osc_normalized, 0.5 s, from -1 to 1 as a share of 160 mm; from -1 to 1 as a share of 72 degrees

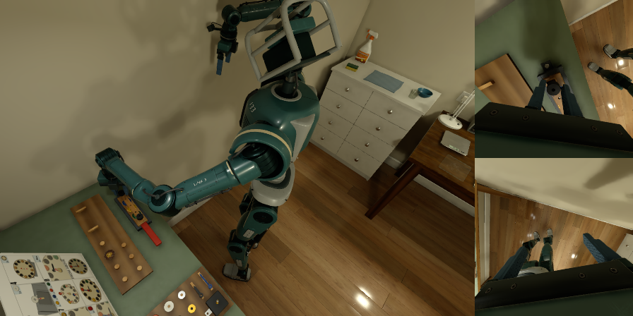R 328 -267 1274, 8 -2 -100, 0 -100 2, 110. L 563 280 911, 0 -1 -100, -92 -39 0, 31. Base. Camera 31 741 1810, 11 -67 -73, -95 -28 11

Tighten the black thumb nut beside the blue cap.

[0.000, 0.000, 0.000, 0.000, 0.000, 0.000, -1.00, 0.000, 0.005, -0.002, -0.002, 0.001, 0.824, 0.44, 0.000, 0.000, 0.000]
